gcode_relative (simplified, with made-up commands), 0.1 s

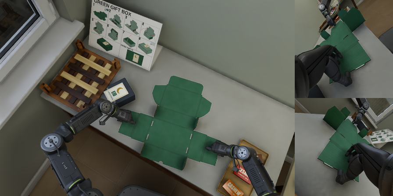R 481 -236 3, 1 9 -100, 12 99 9, 30, tips 13 10 91, 13 67 92, 5 37 63, -8 34 56, -18 33 50. L 493 243 2, 2 -10 -100, -8 99 -10, 30, tips 13 -10 91, 13 -68 91, 5 -37 62, -8 -34 56, -18 -33 50. Base. Camera 154 18 1316, 36 12 -93, 31 -95 0

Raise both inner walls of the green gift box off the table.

T1 G91 G1 X-0.1 Y1.4 Z5.7 A0.7 B0.1 C0.0 S28.2
T2 G91 G1 X-0.9 Y-1.1 Z6.2 A-0.8 B-0.2 C0.0 S29.0
